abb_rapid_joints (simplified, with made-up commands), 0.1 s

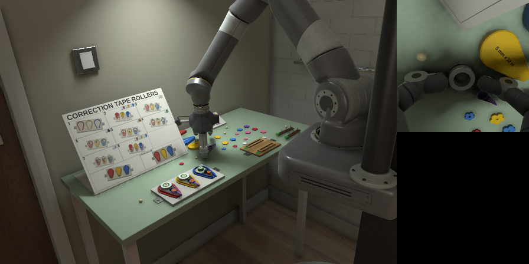R joints 22 39 25 113 -49 38 70, 575 -32 10, 8 -8 -99, 66 -75 11, 37, tips 0 -31 158, 30 125 157, 0 29 160, -30 125 157. Torso joints 674. Base. Camera -177 801 569, 63 -67 -39, -75 -66 -7
MoveAbsJ [22.2,38.5,25.3,113.3,-48.6,37.6,70.0], v10, fine, tool0;
g_MoveTo 37.1;
Set_thumb [0.0,-31.3,157.8];
Set_index [30.3,124.7,157.0];
Set_middle [0.0,29.1,159.9];
Set_ring [-30.3,124.6,157.1];
Set_torso [673.9];
Set_base [0.0,0.0,0.0];

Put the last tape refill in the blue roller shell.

g_MoveTo 27.6;
Set_thumb [0.0,-26.8,157.8];
Set_index [30.3,124.3,157.1];
Set_middle [0.0,24.6,160.0];
Set_ring [-30.3,125.1,157.1];
Set_base [0.1,0.0,0.0];
